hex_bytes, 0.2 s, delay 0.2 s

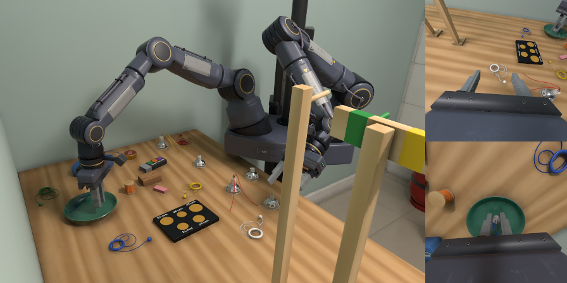R -329 565 802, 0 100 0, -9 0 -100, 16. L 192 489 766, -65 57 -50, -61 0 79, 70. Base. Camera 606, 0 42 91, 100 0 0

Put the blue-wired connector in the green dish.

809803845800800800FFF8008008008008008005C3800800800
